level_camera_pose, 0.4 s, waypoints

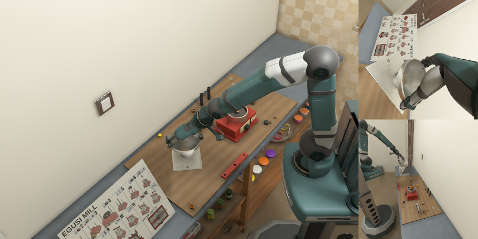R -62 1029 898, -8 94 34, -98 0 -21, 96, tips 17 -16 121, 22 112 121, 4 110 124. Base. Camera 1378, -6 71 70, 100 8 0
R485757474492594534402500479096t500500500i500500500m500500500 B500500500

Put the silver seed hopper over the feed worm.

R486750456488594532407500464096t498514503i499490503m500487502
